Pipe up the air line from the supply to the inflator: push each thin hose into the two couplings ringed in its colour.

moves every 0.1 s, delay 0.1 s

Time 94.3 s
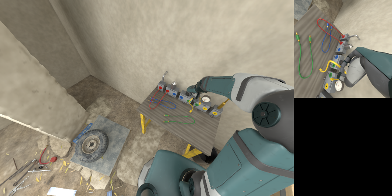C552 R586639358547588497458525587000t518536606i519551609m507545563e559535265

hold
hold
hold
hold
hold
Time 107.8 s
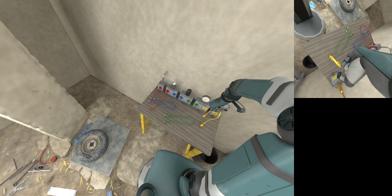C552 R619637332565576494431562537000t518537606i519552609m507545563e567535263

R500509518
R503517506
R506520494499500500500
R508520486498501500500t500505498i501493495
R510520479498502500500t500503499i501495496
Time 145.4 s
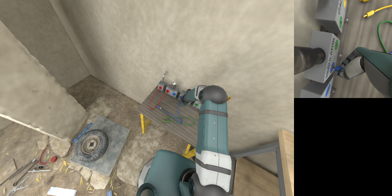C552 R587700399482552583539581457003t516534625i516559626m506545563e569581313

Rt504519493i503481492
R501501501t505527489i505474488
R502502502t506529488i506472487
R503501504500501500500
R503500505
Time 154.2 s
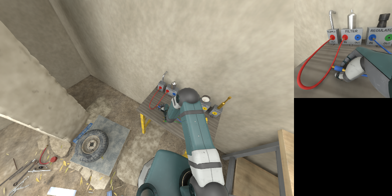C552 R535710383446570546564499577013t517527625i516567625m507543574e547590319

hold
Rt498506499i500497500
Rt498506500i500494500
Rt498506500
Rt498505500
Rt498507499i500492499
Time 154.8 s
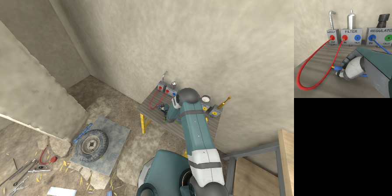C552 R535710384446570546564499577005t517533625i516564626m507543574e547590319

Rt498507499i500492499
Rt498502499i500495499
Rt499509497i501489496m500500499
Rt500516494i503482493m500500497
Rt500521492i503478491
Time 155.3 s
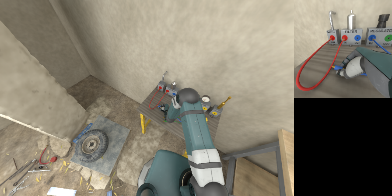C552 R535710384446570547564499577001t517536625i516562626m507544573e547590319

Rt500520492m500500497
Rm500500497
Rm500500497
Rm500500497
hold
R499506498497499499500m500500497
R498505499494496494500
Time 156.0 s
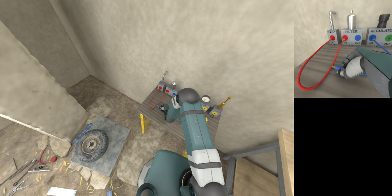C552 R535710384446570546564498577001t517537624i515561626m507544567e547590319

R498504500490491488500m500500497
R497502501487487484500
R497498501487486484500
R501489502490495493500m500501498
R506479503494506505500
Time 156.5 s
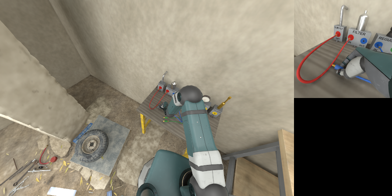C552 R535709384457587524550500587001t517536624i515561625m507544564e547581315

R512474506496517514500t500516494i503482494
R515475509495523519500t500511497i502488497
R518479511495526521500t500509497i502490497
R519483512495527521500t500510497i502489497
R520489511495528521500t500513496i502487496
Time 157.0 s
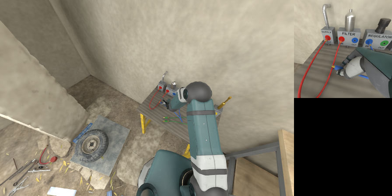C552 R541697388444575535573525563002t516536625i516561626m507545562e552573311

R520493512495528521500t501515495i502485495
R521497513496528520500t502517494i503483494
R521500513496528519500t502518493i503481493
R521502513496528519500t502520492i503479492
R520502513496529519500
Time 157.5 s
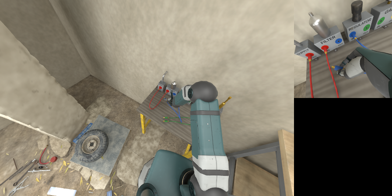C552 R551694395444557560579558519001t516536624i516561626m507545562e555574312

R520501513496529519500t503519493
R520502514496530519500
R520505515497530518500
R519510515497528517500
R515513512497523513500
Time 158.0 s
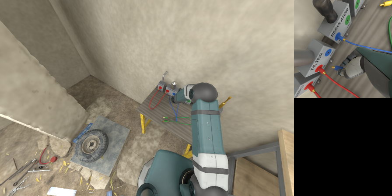C552 R562696404465545582554582478001t516536624i515561626m507545562e558579314

R511514509498517509500
R507509505499509505500t502514495i502485495
Rt502509497i502490497
hold
hold
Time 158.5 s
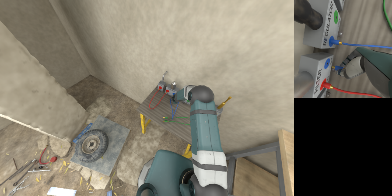C552 R567700407477544587538586466002t516536624i516561626m507545562e559583316

R506497502500501500500i501490497
R511494504500502500500
R509495504
hold
hold
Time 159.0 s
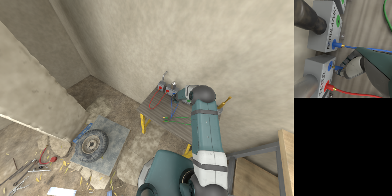C552 R570698409479544587537586466002t516536624i515561626m507545562e560583316

hold
R501500499
R502500499
R503500501500501500500
R503500503
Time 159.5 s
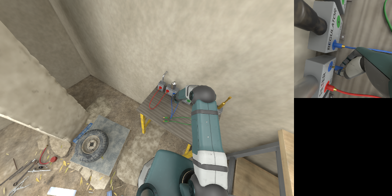C552 R570698408479544587537586466002t516536624i515561626m507545562e561583316

R502503504
R500505504
R501501502
R502495501
R503496502t503512496i502488496
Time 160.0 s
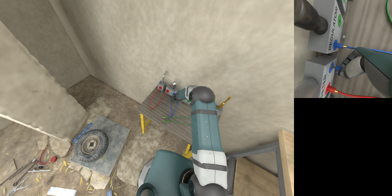C552 R571699410479544587537586465002t516536624i515561626m507545562e561584316

R501501503t503510497i502490497
hold
Ri502489497
R501500501t503512496i502487496
Rt503514495i502485495
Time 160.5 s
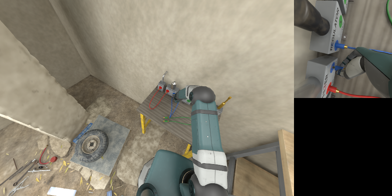C552 R571699410479544587537586465002t516536624i516561626m507545562e561585316

Rt504519493i503481492
R500500501t504526489i504473488
R499501502t505528488i505472487
R498502503
R498503504
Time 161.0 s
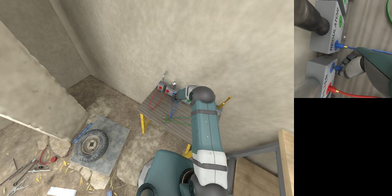C552 R571699411479544587537586465001t516536624i516560625m507545562e561585317

R500502505
R502500506
R504498507
R505498507
hold
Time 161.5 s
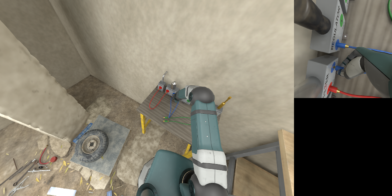C552 R572699412479544587537586465001t515537624i515560625m507545562e562586317

hold
hold
R501501503t506521492i504479492
R501501501t502507498i501493498
R501501501t500499500i500501500
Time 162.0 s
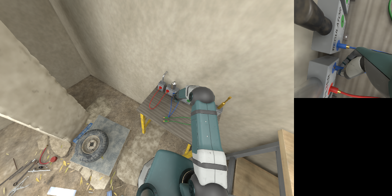C552 R572699412479544587537586465001t515536624i516561626m507545562e562586317

R501501500t500497500i499503500
R498502497501499499500t500495500i499504500
R495502492502497498500t501492500i500505500m500499505
R494502490502496498500i500502500m500499504
R494502491502496498500t500497500m499499507
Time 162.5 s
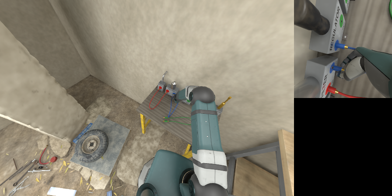C552 R571700409477543588540586469012t515528624i515567626m507544566e561585316

R496502495501497498500
R498501498
Rm500500502
Rm500500502
Rt500505500i500494500m500500504
hold
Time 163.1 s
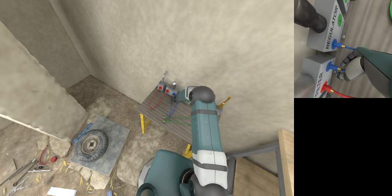C552 R570701408476542587542586471010t515529624i515565626m506543572e561585316

R500500501t500505500i500493500
Rt500504500i500493500
Rt500504500i501493500
Rt500504500i501492499
Rt500505500i500496499
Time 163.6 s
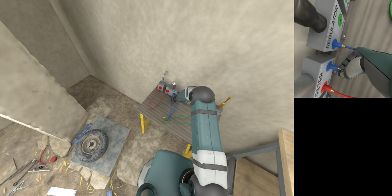C552 R570701408476542587542586470000t515535625i516556626m506543574e561585316

Rt501505498i502492497
Rt502515494i503483493m500500497
R500499502t503525490i505472488
R500497504t503527489i505471487m500500497
R501496506m500500497
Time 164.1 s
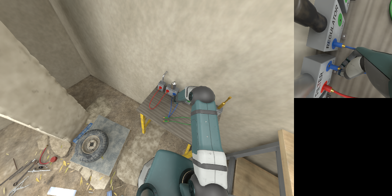C552 R569701408475543587542586470000t515537624i516554626m506543571e561585316

R504496509m500500497
R506495512501501500500i506471486m500500497
R508495514m500500497
R507495513
R506495513m500500497
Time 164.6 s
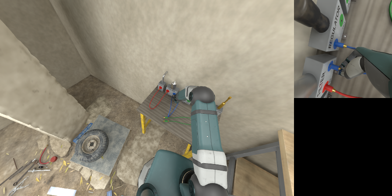C552 R571700410476544587542585469000t513538624i516555627m506543567e562586317

hold
hold
R503497505t505525489i506469485m500501498
R500498501
R499499498
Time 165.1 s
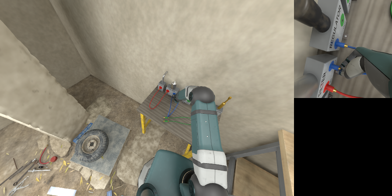C552 R570700410476543587542586469000t513538624i516555627m506544563e561585316

R498500496
R498500496501499500500
R498499497
R498499497
hold
R498499497i505471486m500501500
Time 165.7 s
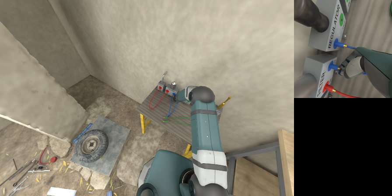C552 R569700409476542587542586471000t515537624i516554626m506544563e561585316

Rt502517493i503480491m500500502
R499497494t500500498i500500497m500500506
R501493486500500500500t499489500i498514499m500499510
R503488477t499486500i496515498m500499508
R494481472500499500500i497514500m500500502
R482478473500497500500t500494500i499505500m500500502
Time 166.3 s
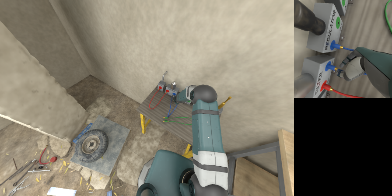C552 R570697403476542588542586470013t515527624i516567625m506544573e560577313

R474478479500496500500t500499500
R474481485500496500500
R483489492500497500500
hold
hold
